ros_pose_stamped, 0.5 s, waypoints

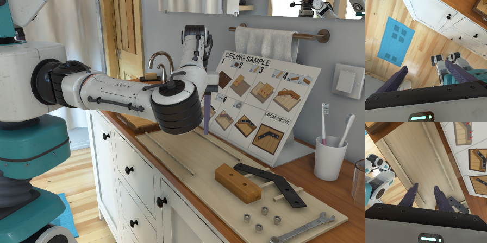R 269 -464 94, 0 0 -100, 31 -95 0, 54. L 290 300 222, 0 -1 -100, 0 -100 1, 128. Base. Camera -497 -796 439, 84 41 -36, 43 -90 -1
right_pose: {position: {x: 0.2692, y: -0.4641, z: 0.0943}, orientation: {x: -0.988, y: -0.157, z: -0.002, w: 0.001}}
right_gripper: {position: 0.0540}
left_pose: {position: {x: 0.2900, y: 0.2999, z: 0.2225}, orientation: {x: 1.000, y: 0.002, z: 0.001, w: 0.003}}
left_gripper: {position: 0.1280}
base: {forward: 0.0000, left: 0.0000, turn_left: 0.000}

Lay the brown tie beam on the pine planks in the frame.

right_pose: {position: {x: 0.1685, y: -0.6016, z: 0.0879}, orientation: {x: -0.895, y: -0.447, z: -0.001, w: -0.001}}
left_pose: {position: {x: 0.2902, y: 0.2998, z: 0.2228}, orientation: {x: 1.000, y: 0.002, z: 0.001, w: 0.002}}
